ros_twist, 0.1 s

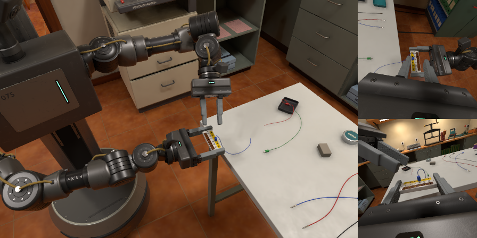R 537 398 84, 25 97 -5, 97 -25 1, 80. L 512 408 140, 67 -43 -61, -49 -87 8, 32. Camera 899 96 672, -61 32 -72, 53 84 -7

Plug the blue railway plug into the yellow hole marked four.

right_twist: {linear: {x: 0.001, y: -0.001, z: 0.000}, angular: {x: 0.00, y: 0.00, z: 0.00}}
right_gripper: {position: 0.070}
left_twist: {linear: {x: -0.011, y: -0.015, z: 0.001}, angular: {x: 0.24, y: 0.32, z: 0.34}}
left_gripper: {position: 0.045}
